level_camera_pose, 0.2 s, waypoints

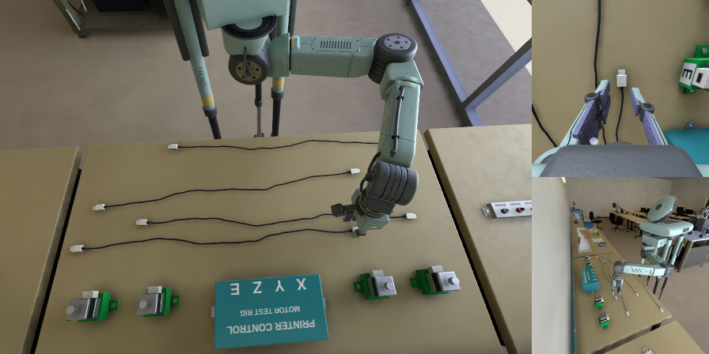R 246 667 162, 5 100 -8, 6 -8 -99, 34. Base. Camera 711, 1 91 41, 100 -1 0
R562667290505600492506492401034 B500500500

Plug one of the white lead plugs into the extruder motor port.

R562671289500600498507498400034 B499500500
